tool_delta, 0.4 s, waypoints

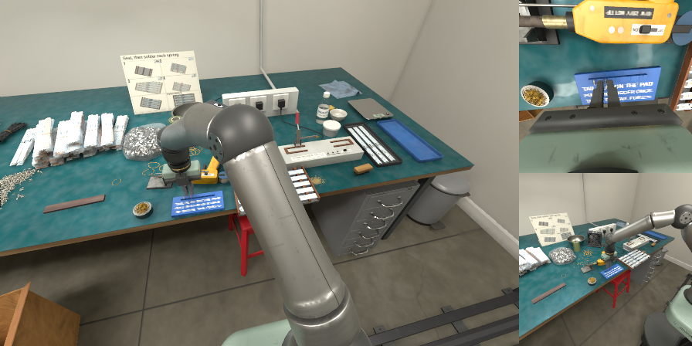R -247 593 516, 0 100 0, 98 0 18, 7. Base. Camera 641, 0 70 72, 100 0 0

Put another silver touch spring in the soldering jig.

R500500515500501499502 B500500500
